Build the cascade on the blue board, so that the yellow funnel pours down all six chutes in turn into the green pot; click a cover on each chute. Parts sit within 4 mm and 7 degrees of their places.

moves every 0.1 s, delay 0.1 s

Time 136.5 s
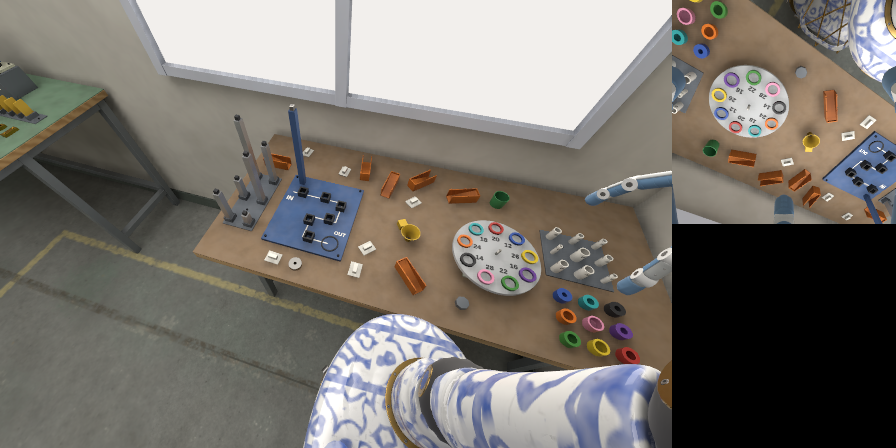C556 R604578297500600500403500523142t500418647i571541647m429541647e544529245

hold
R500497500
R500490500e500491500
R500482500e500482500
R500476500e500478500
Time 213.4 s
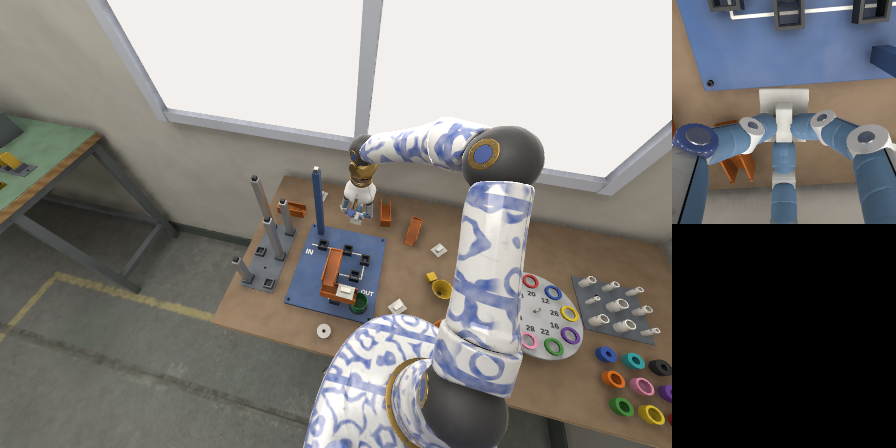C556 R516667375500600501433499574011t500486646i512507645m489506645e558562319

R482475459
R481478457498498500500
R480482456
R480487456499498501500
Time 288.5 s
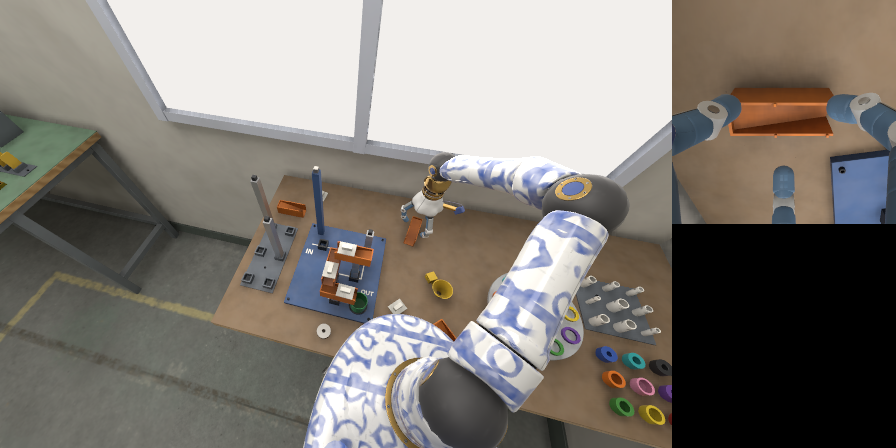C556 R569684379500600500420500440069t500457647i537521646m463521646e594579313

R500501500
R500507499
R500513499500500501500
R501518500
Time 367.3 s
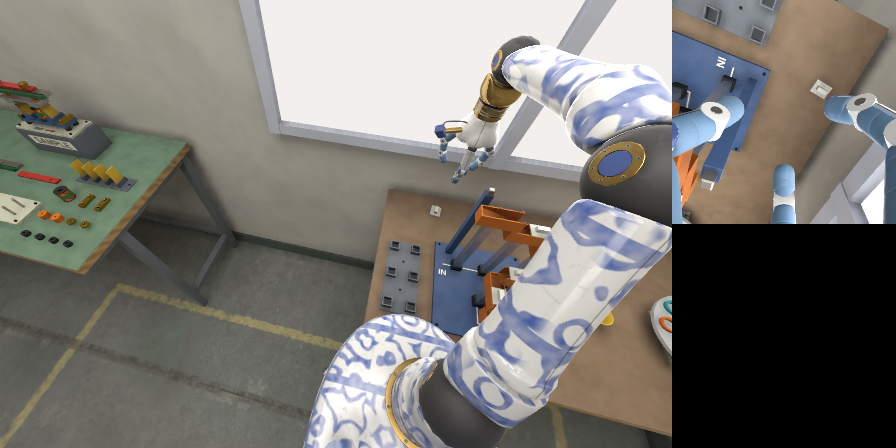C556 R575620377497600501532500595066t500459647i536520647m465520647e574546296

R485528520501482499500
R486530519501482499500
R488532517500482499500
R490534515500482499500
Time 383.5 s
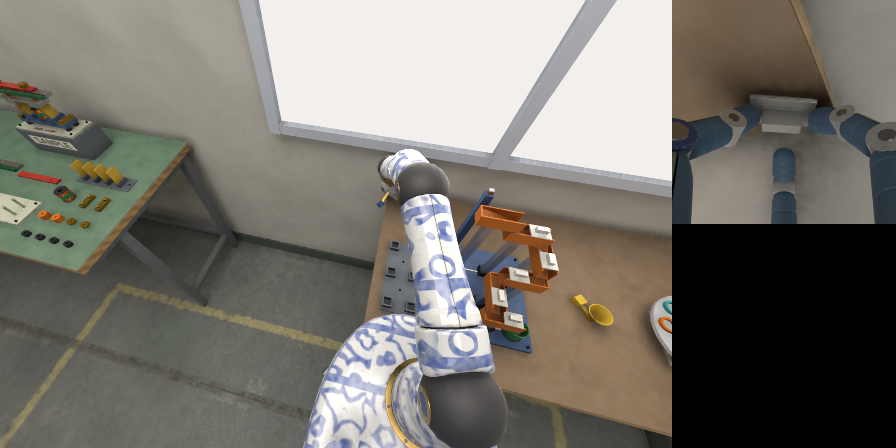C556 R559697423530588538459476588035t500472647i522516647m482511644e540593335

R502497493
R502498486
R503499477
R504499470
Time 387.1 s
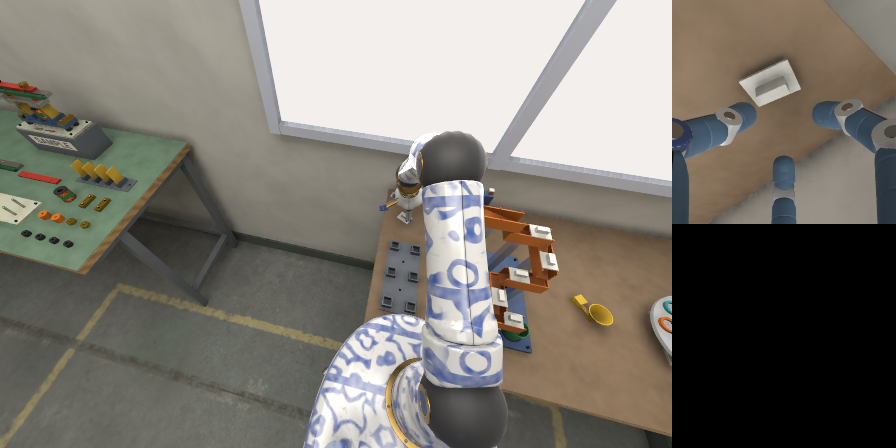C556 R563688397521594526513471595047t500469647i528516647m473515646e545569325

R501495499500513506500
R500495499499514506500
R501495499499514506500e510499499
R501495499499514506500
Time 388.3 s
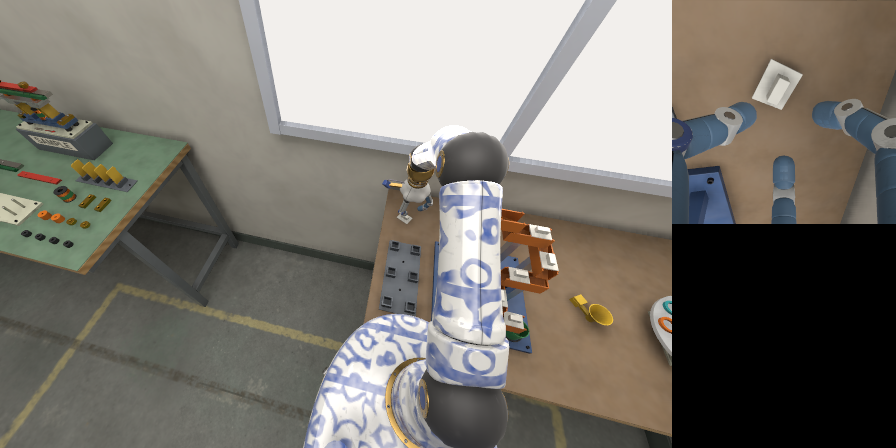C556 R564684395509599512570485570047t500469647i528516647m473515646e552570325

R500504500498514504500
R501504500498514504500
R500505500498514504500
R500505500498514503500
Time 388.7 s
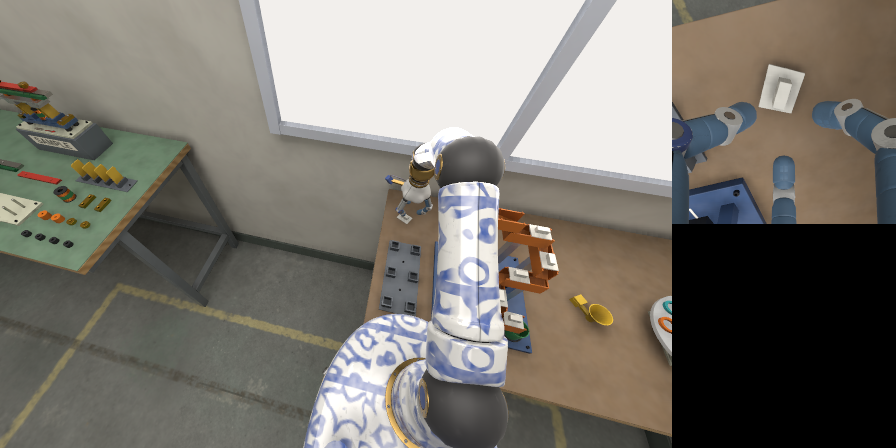C556 R564686395506600507584492553047t500469647i528516647m473515646e552573327

R501505500497514503500
R501504500497514503500
R500504500497513503500
R500502500498508502500
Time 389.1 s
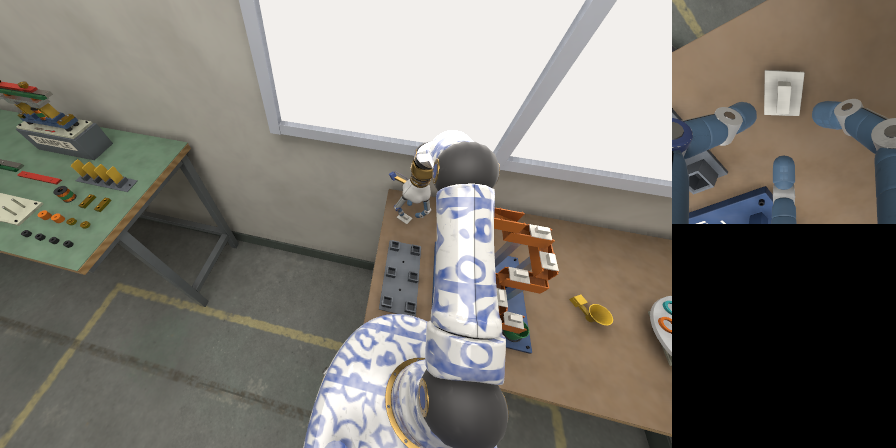C556 R564688395502600502594498534047t500469647i528516647m473515646e553577329

hold
hold
hold
R499506501500498500500t500505500i495497500m504498500
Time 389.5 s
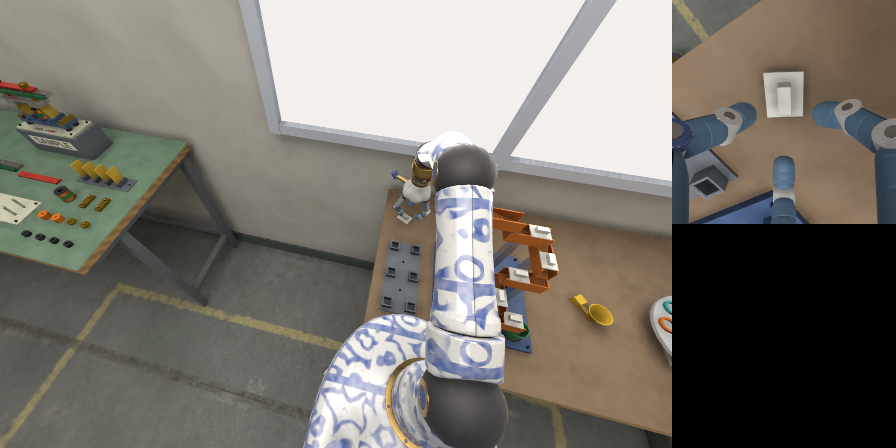C556 R564689395500600500596500527047t500469647i528516647m473515646e553579330

R499512501500496501500t500510500i491495500m509495500
R499516501t500503499i495497498m504498499
R500516500t500501500i498499500m501500500
R500514500t500503500i497498500m503498500
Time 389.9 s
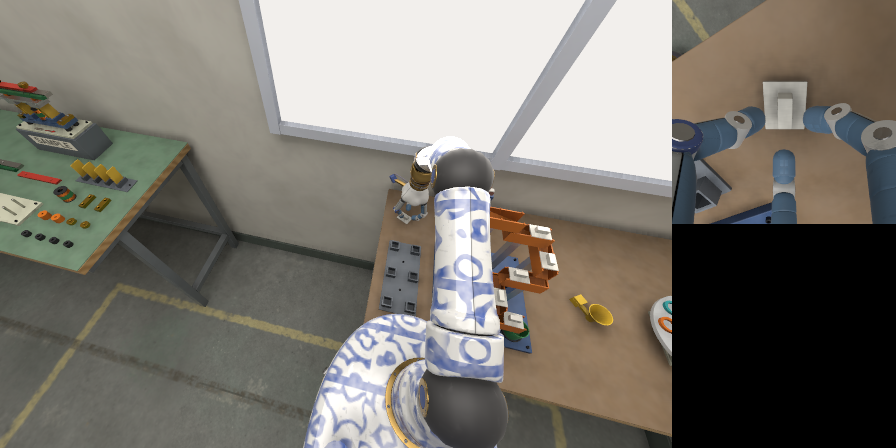C556 R564695395499600499595501531034t500475646i521512646m478513646e554583331

R501510500t500503499i497498499m503498499
R501506500t500501500i499499500m500499500
Rt500500501i499500500m500500501
Rt500503499i496498499m504498499
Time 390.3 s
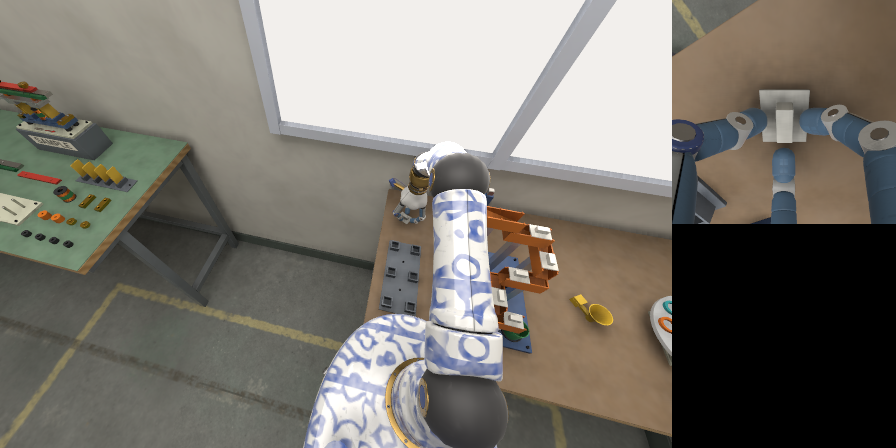C556 R564698395499600499595501531029t500477646i519511646m480511646e554585332

Rt500501500i499500500m501500500
Rt500502500i499499500m502499500
Rt500500501i500500501m500500501
R500499500t500506501i495497501m505497501
Rt500508500i494496500m506496500
Rt500504498i495497498m505497498
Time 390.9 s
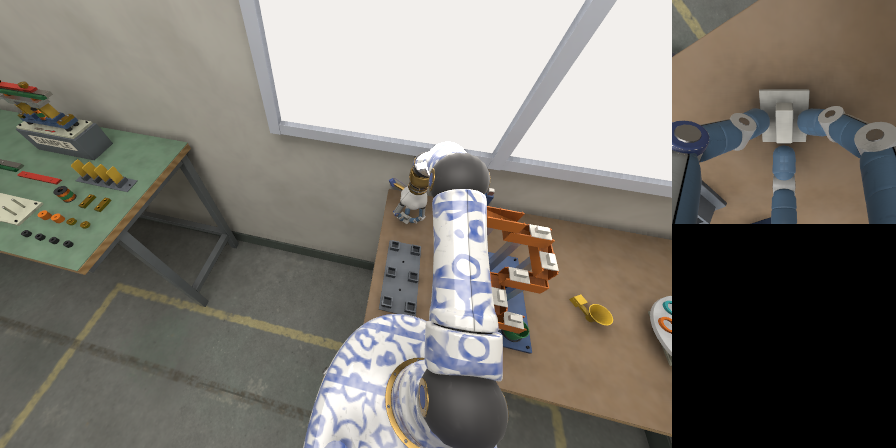C556 R564698395499600500595501531023t500480647i517510647m483510647e554585332

Rt500502500i498499500m502499500
hold
Rt500504499i496497498m504498498
Rt500507497i492495496m508495496
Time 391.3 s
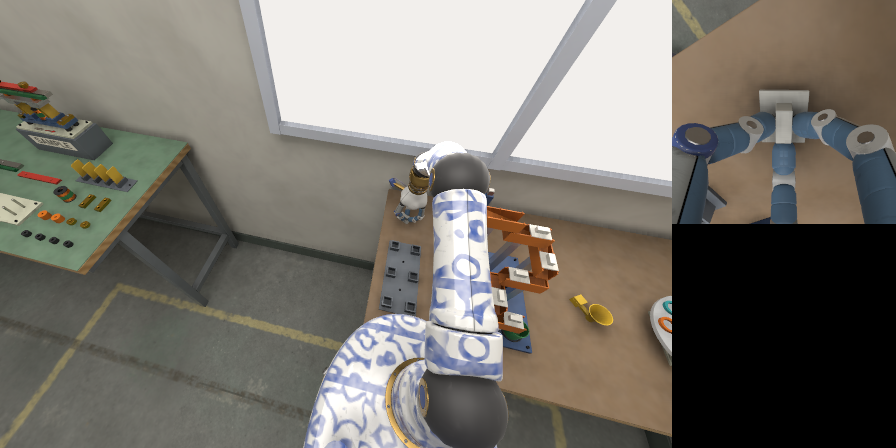C556 R564698395499600500595501531014t500485647i513508647m487507647e554585332

Rm507496496
Rt500506497i492495496
Rt500504498i495496497m503498498
Rm503498499
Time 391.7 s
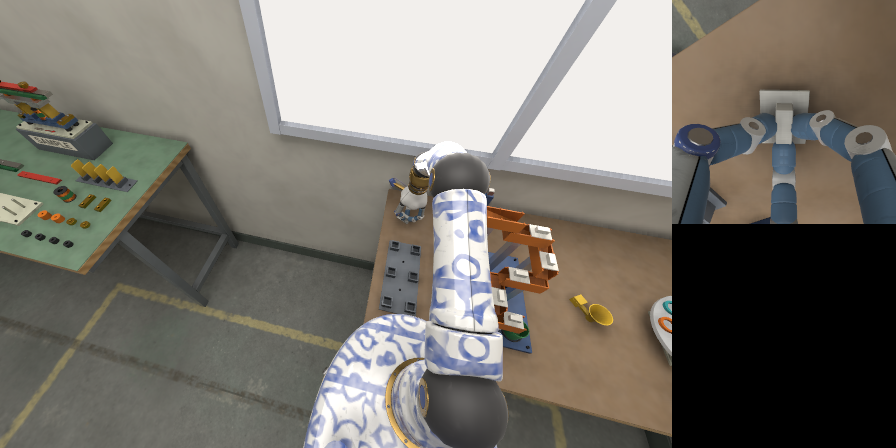C556 R564698395499600500595501531011t500486646i512507646m489506645e554585332

hold
hold
hold
hold
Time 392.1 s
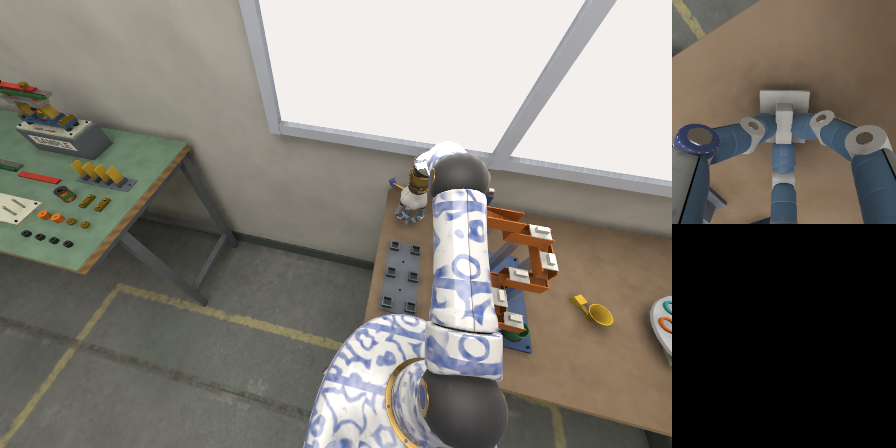C556 R564698395499600500595501531012t500486646i512507646m488506646e554585332

R500498500
R500495500
R500493500
R500492499
R500495499
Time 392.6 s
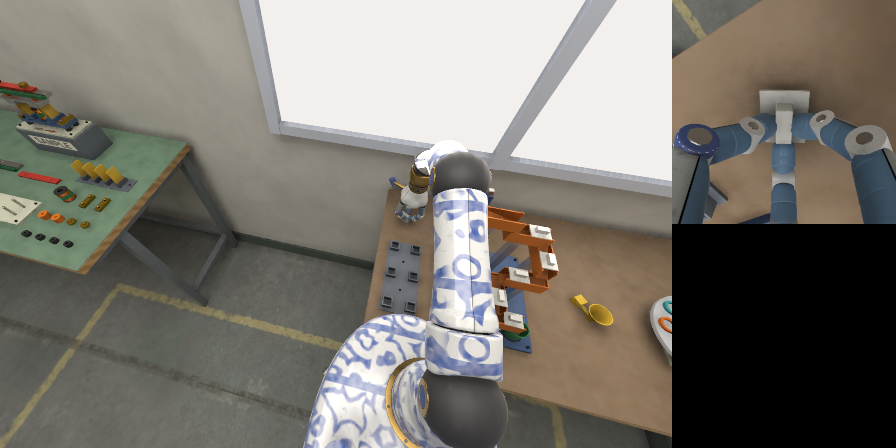C556 R564696396499600500595501531012t500486646i512507646m488506646e554583332

hold
hold
R500487500
R500474500
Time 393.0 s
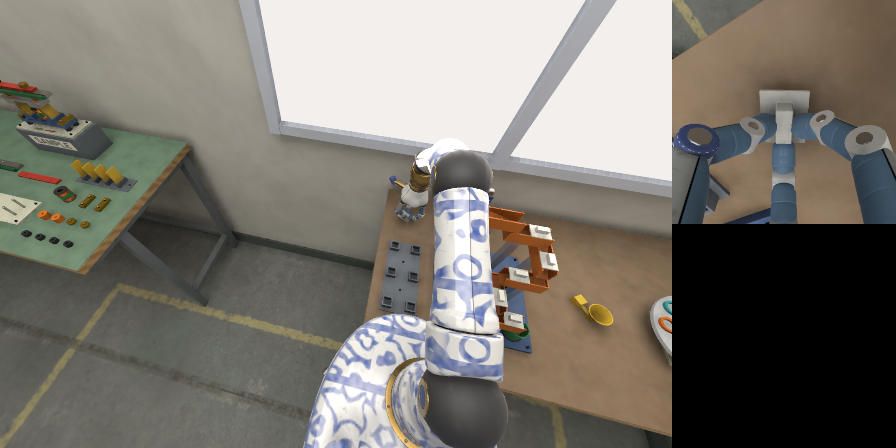C556 R564695395499600499595501531012t500486646i512507646m488506646e554582331

R500462499
R501455498
R502450497
R503449496t500505498i495495497m505498498
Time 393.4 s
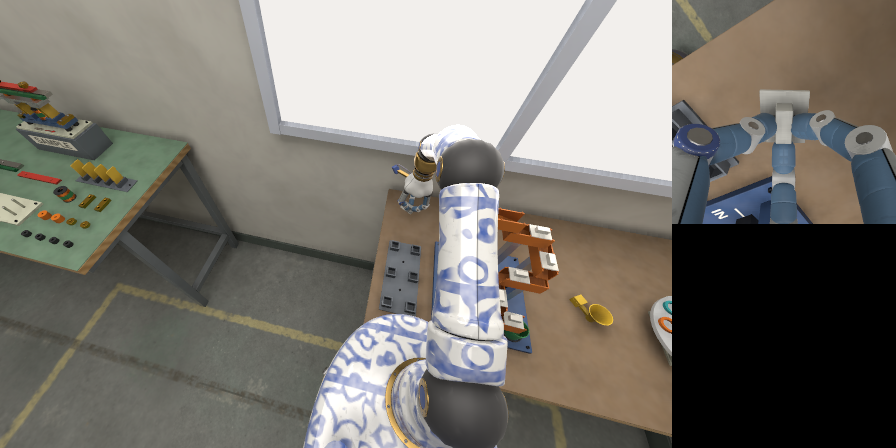C556 R564680395499600500595501531012t500486646i512507646m488506646e553573327

R505448495t500506497i494494496m506497497
R506448493i493494496
R508449490499497500500
R509450488499494500500
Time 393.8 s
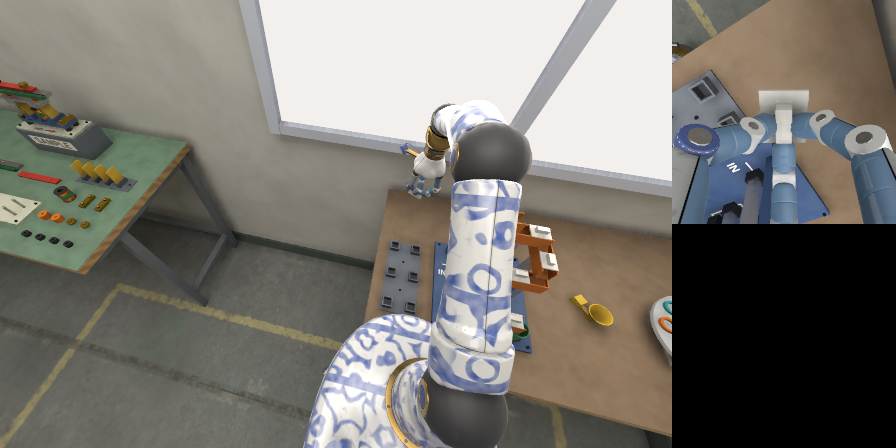C556 R566654392499600500595501531011t500486646i512507646m489506646e553559317

R512451485500492500500
R515454482500492500500
R518457478499492500500
R521459474499491500500
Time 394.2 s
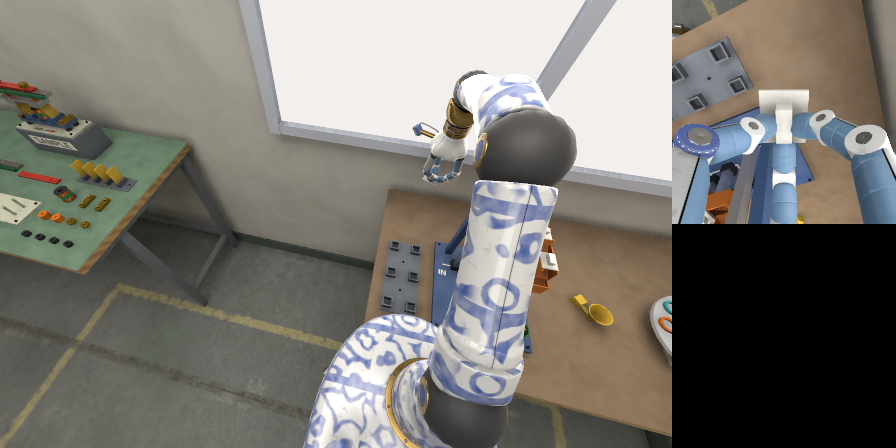C556 R572634385499600501591500542011t500486646i512507646m489506646e555549307

R524463470499491500500
R526466469500491500500
R527469467500491500500
R528472465499491500500
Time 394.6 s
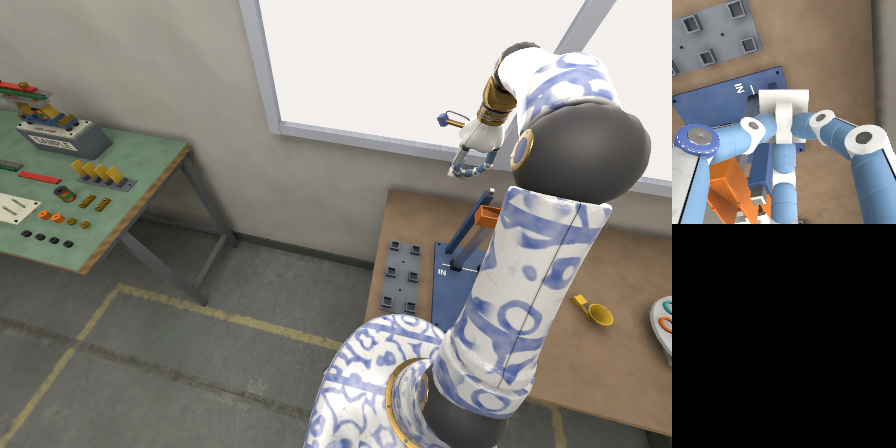C556 R583618373499600501584500555011t500486646i512507646m489506646e558540294

R529476464499491500500
R530481464499492500500
R528488466499493500500
R525495470499494500500
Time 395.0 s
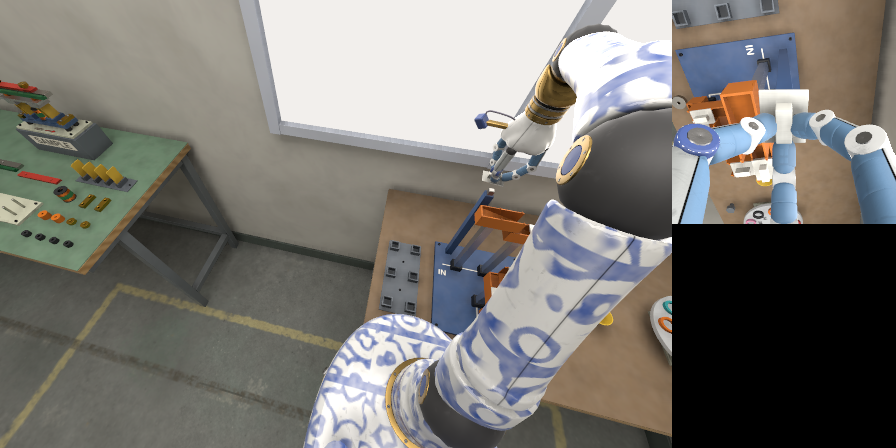C556 R594609359499600501577500564011t500486646i512507646m489506646e559536286

R520503475499494500500i494495497m503497498
R516511480500495500500t500505498i495496497m502498499
R512519486500495500500
R508524491500495500500
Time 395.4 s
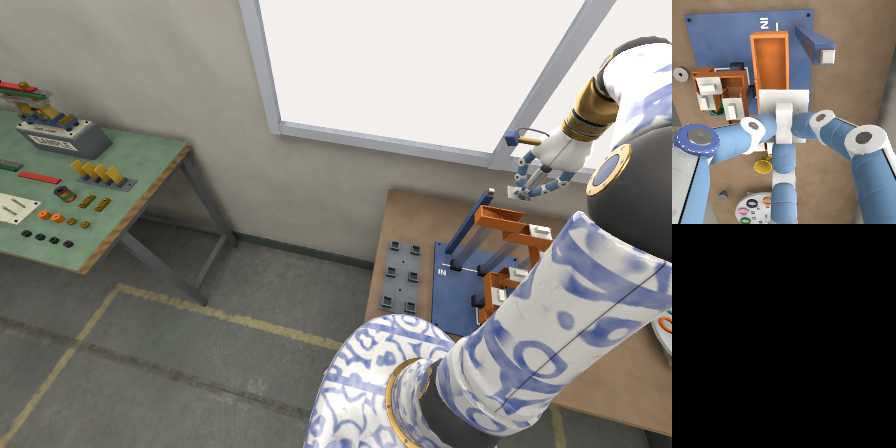C556 R603610348499600501571500571011t500486646i512507646m489506646e560534280

R504524496
R501520498500498500500
R500511499i495495497m504498498
R500504500
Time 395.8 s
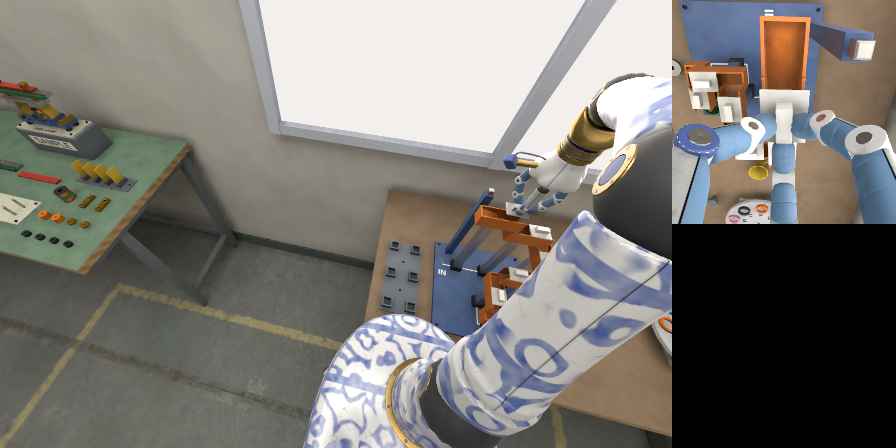C556 R605620345498600501567501574011t500486646i512507646m488506646e562535281

hold
hold
R500501500499502500500
R500502499499503501500
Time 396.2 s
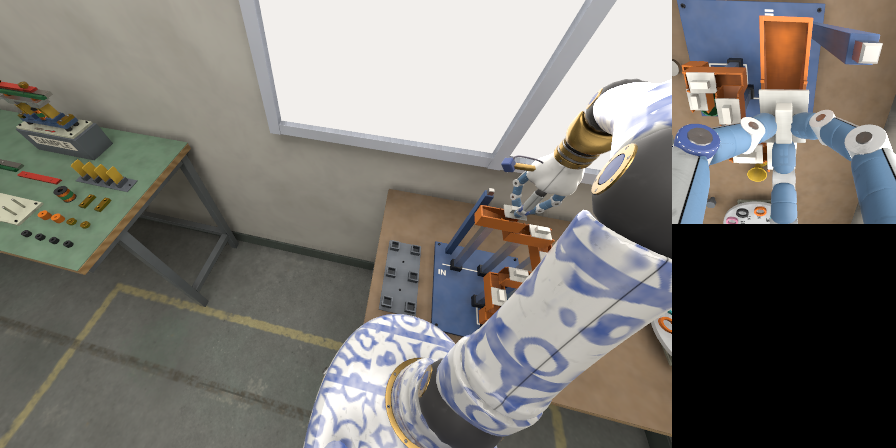C556 R606621345499600501567500574011t500486646i512507646m489506646e562535281

R500504500
R500504500
R500504500
R500504500
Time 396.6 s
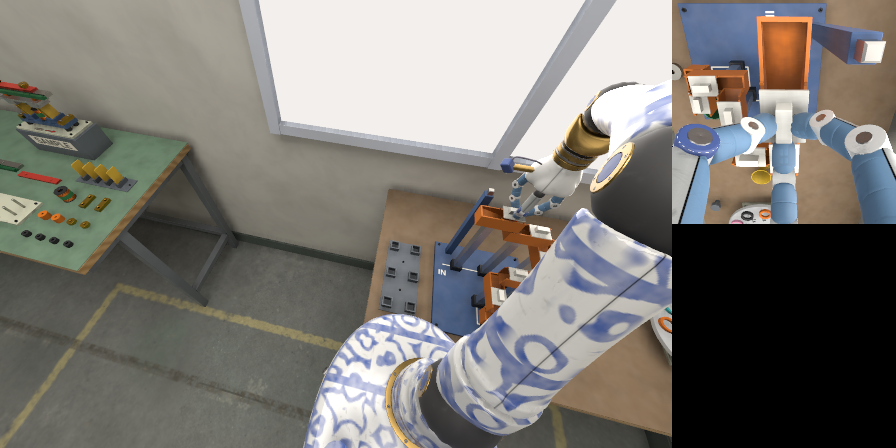C556 R606622345498600500569502573011t500486646i512507646m489506646e562535282

R500504500
R500504500
R500506499
R500508499500500501500
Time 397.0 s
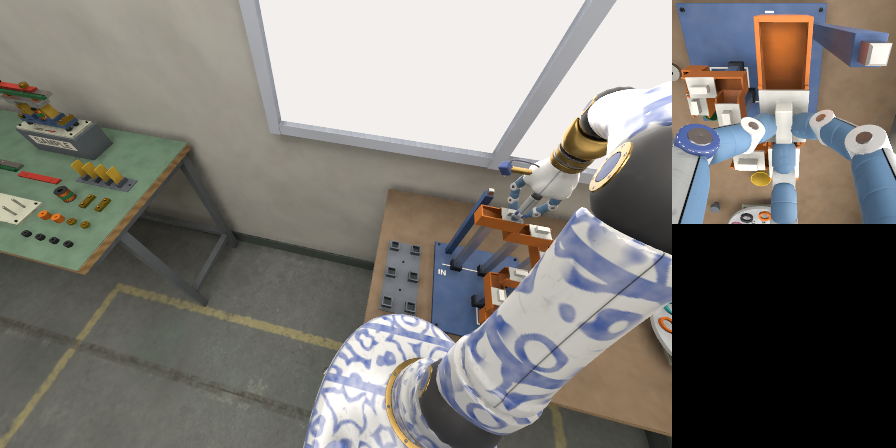C556 R606624345498600500569502573011t500486646i512507646m489507646e563535282

R500510500t500506497i494494496m504497498
R499513501500500501500m505496498
R499514501t500505498i493495497m507496496
R499516501m507496497
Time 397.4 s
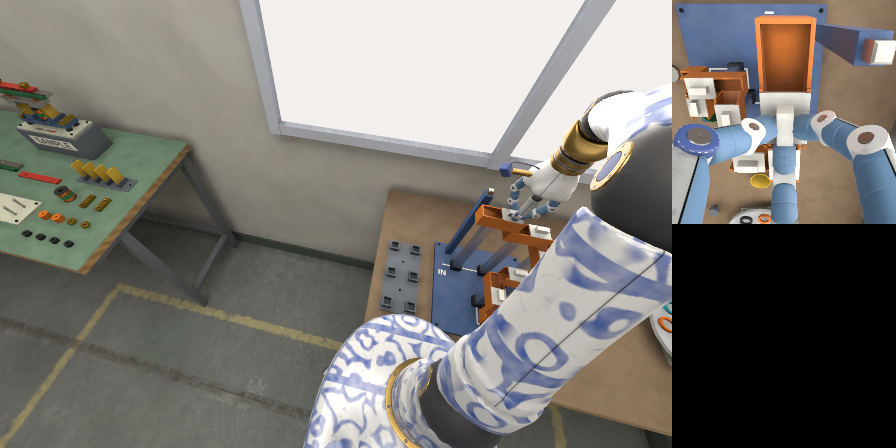C555 R606625345497600501569502573011t500487645i511507645m489507645e563536283

hold
R499515501
R499510501
R498505501
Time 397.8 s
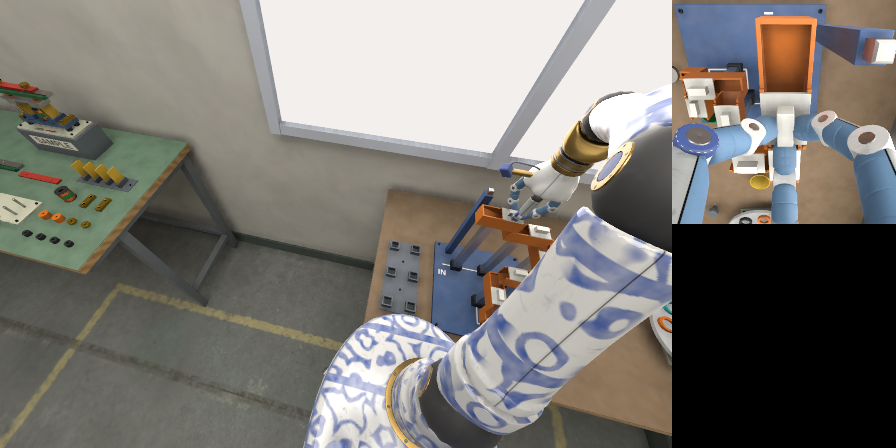C555 R606625345497600501569502573011t500488644i511508645m489507645e564536283

R498500501499500499500
R499496501
R499494501
R500495500500501499500t500504499i495497498m503498499
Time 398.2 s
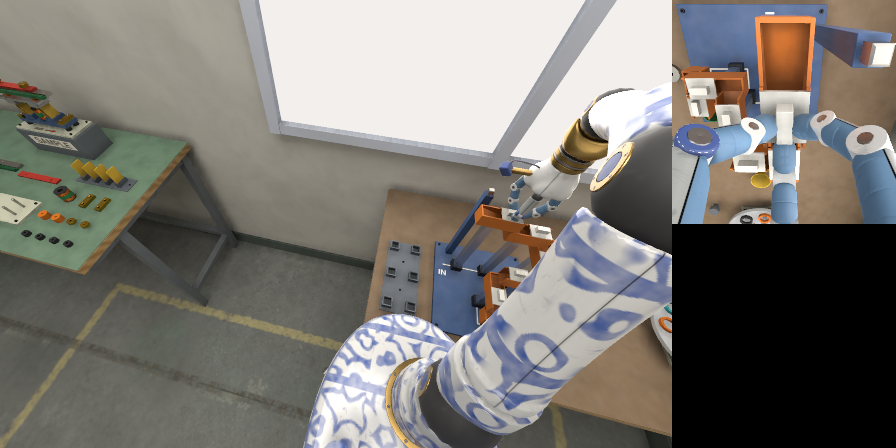C556 R606624345497600500569502573011t500487646i512507646m489507646e563535282

R500497500
Rt500505498i494496497m504498498
Ri493495496m505497497
Rt500506497i492495496m506496497
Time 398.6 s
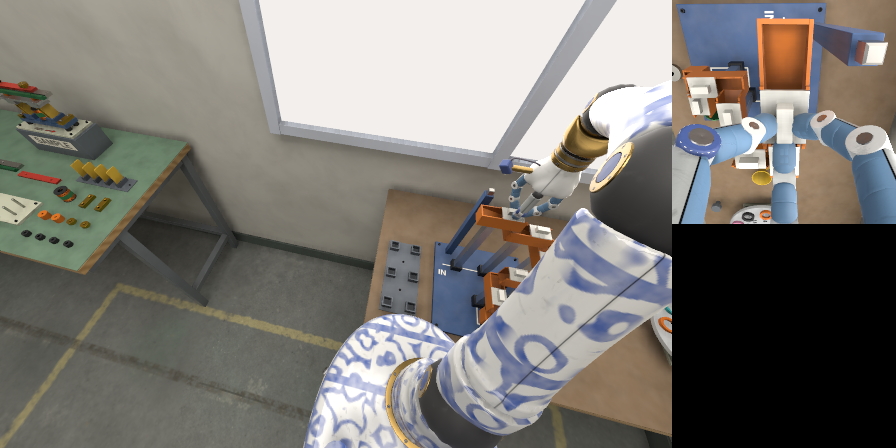C556 R605623345498600500569501572011t500486646i512508646m489507646e562535282

Ri492494496
R500500499
R500501499
R500501500
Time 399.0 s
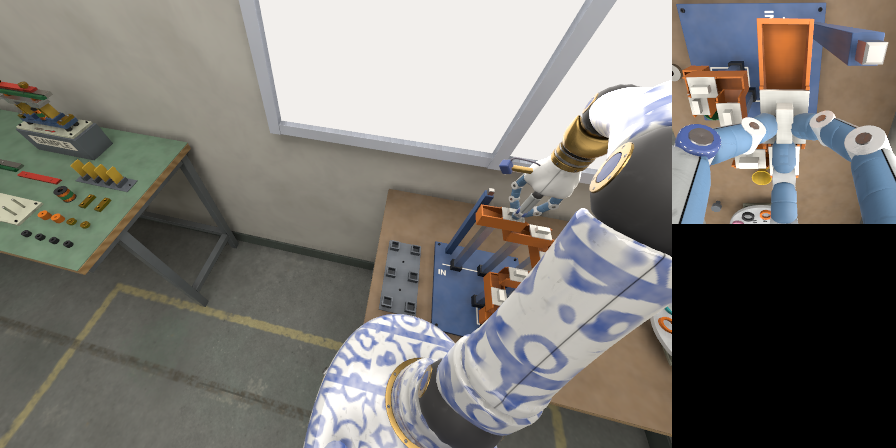C556 R605623345498600500569501572011t500487646i512507646m489506646e562535282

hold
Ri494495496m504498497
Rt500504498i495496497m503498498
Ri496497498m502499499
R500499500t500501500i499499500m501499500
R500498500t500499500i501500500m500500501
Rt500499500i501500500m499500500
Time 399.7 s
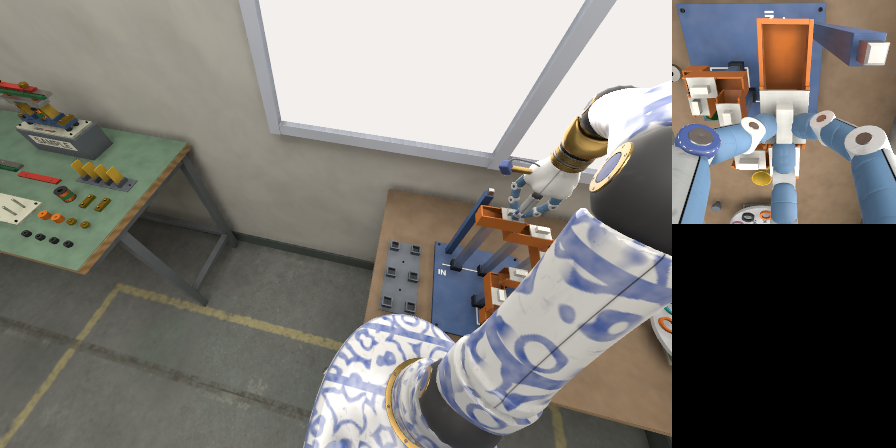C556 R605623345498600500569501572013t500486647i512508647m488507646e562535282

R500497500t500498499i501501499m499501499
R500490499t500498499i502501499m498501499
R502484499t500495500i505503500m495503500
R507486498t500489501i510505501m490506501
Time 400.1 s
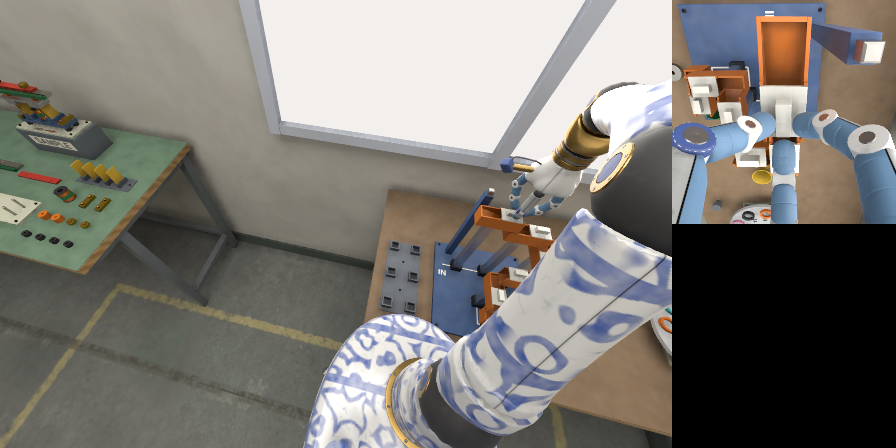C556 R606620345498600500569501572017t500483646i514509646m487507646e562535281

R513491496t500489501i510505501m489506501
R521499493i507504500
R528506490500499500500
R536513487m498501500
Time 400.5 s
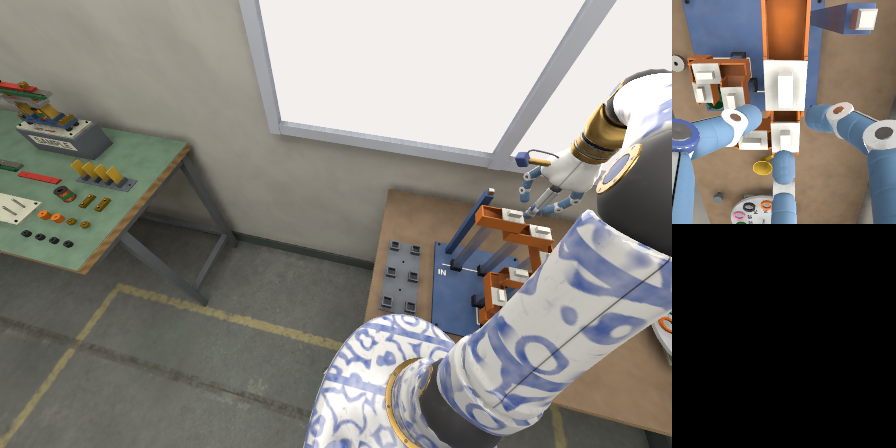C556 R613618343498600500569501572040t500472647i524514647m476513647e565536282

R542518486m499501500
R544521485500500499500
R545523484
R545523485
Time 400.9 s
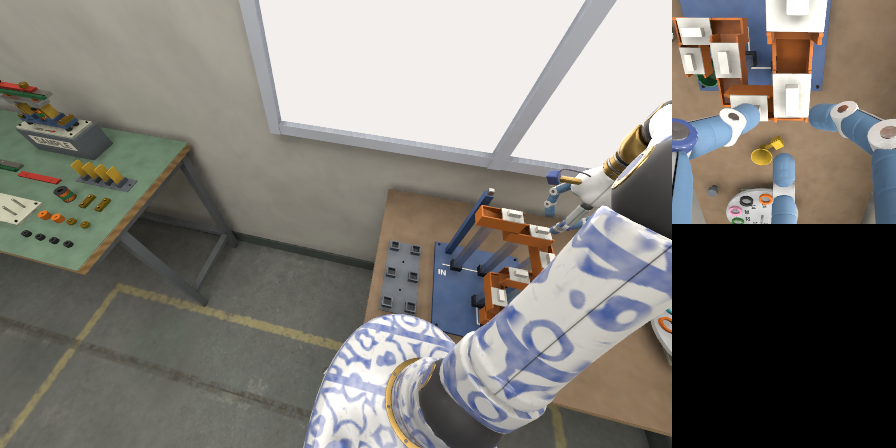C556 R631626337498600500569501573042t500471647i525515647m475514647e575541286

R545524485500499499500
R544524485
R544524485
R543526485
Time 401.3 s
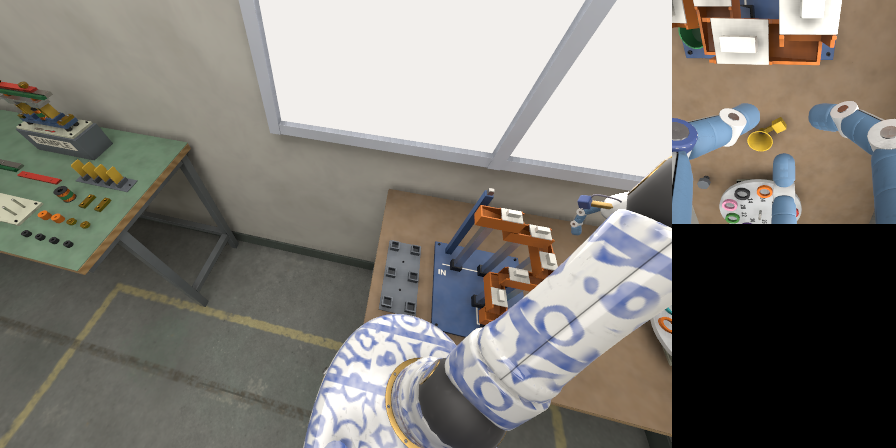C556 R648635331498600500568501573042t500471647i525515647m475515647e585547288

R541530486500500499500
R539533487
R536535488
R533539489500499498500
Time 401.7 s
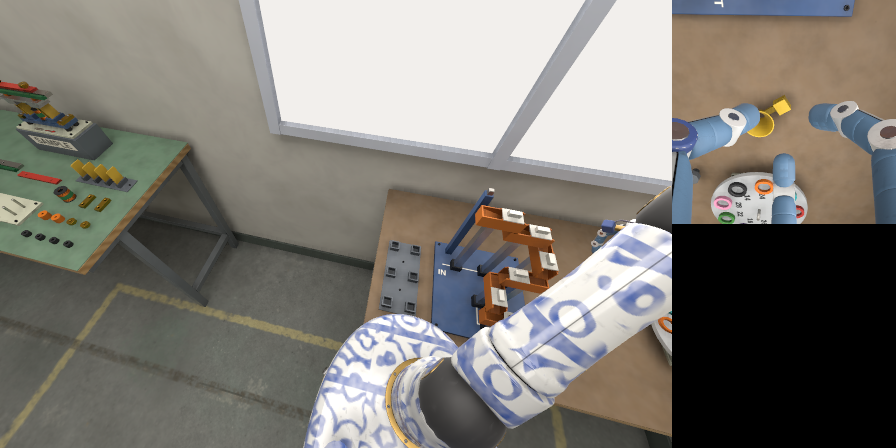C556 R666648325498600500568501573042t500471647i525515647m475515647e599559290

R529542491
R524544493
R519546494
R513543497
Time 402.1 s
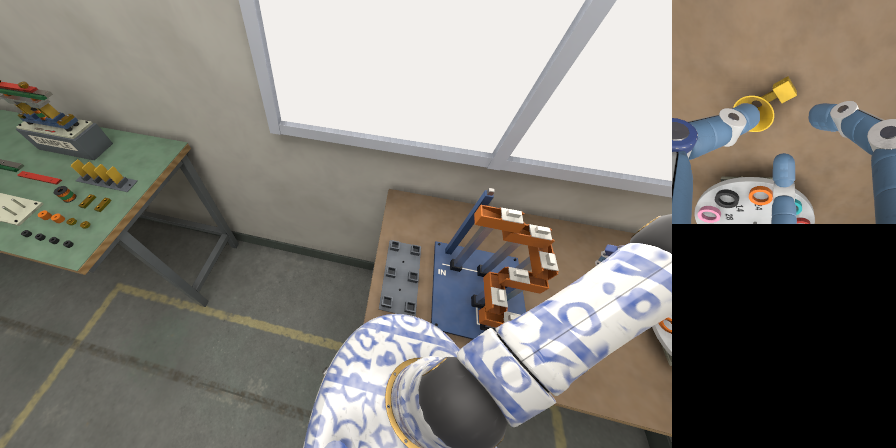C556 R680668321499600500568501574042t500471647i525515647m475515647e612578291

R507538499
R503530500
R501522499500499499500
R501511500
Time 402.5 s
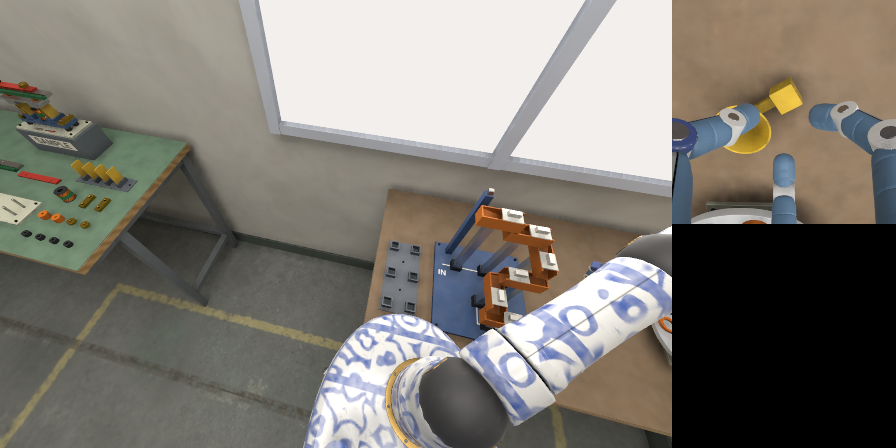C556 R683684320499600500568500574042t500471647i525515647m475515647e616587291

R500504500
hold
hold
hold
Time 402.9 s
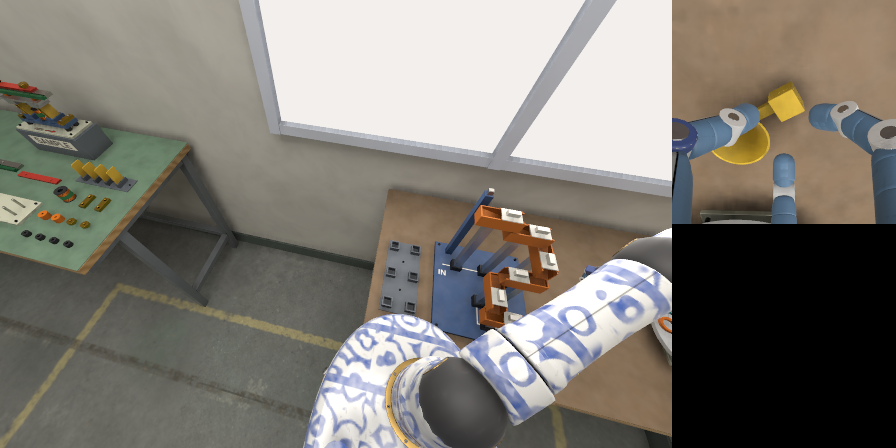C556 R684686320500600500567500574042t500471647i525515647m475515647e616588291

hold
hold
R499507501
R499515501501501500500
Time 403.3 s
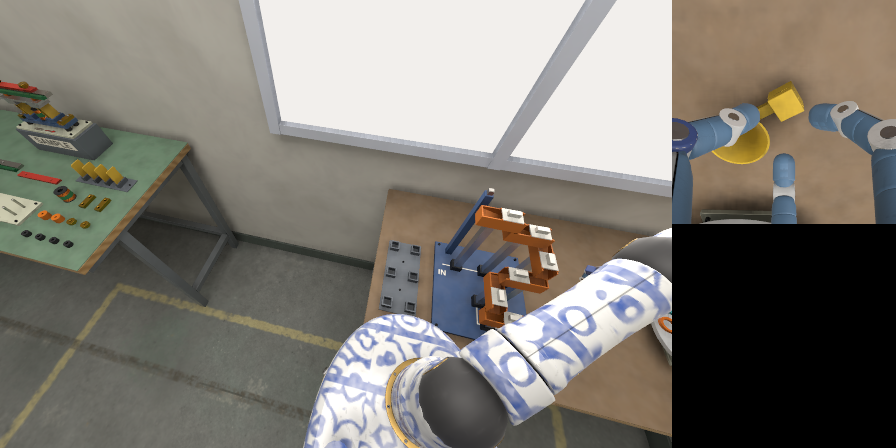C556 R684686320500600500567500574042t500471647i525515647m475515647e616588291

R500519501
R500519500
R500517500
R500515500
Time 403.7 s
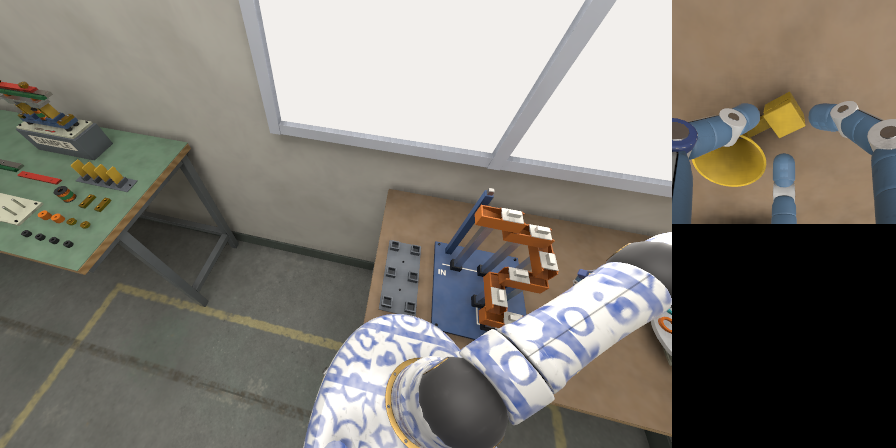C556 R683694320500600501568500574042t500471647i525515647m475515647e618593292

R500512500
R500510500
R500505500
hold
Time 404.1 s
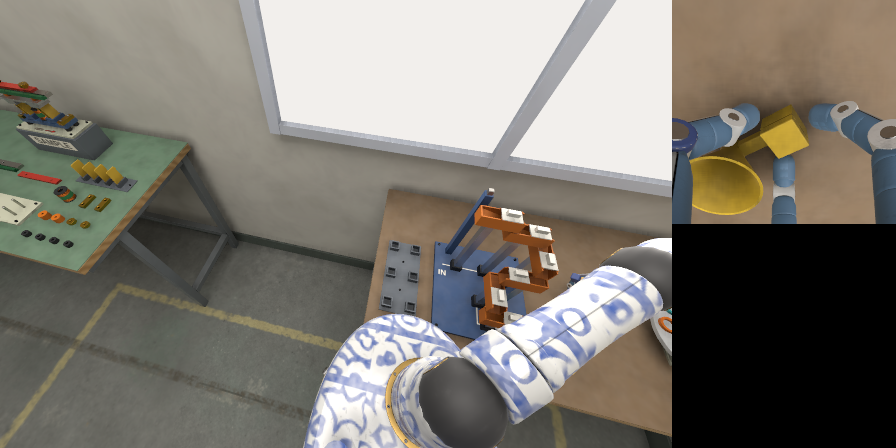C556 R683699320500600501568500574042t500471647i525515647m475515647e618596292

hold
R500500500
Rt500506500i496497500m505497500
hold
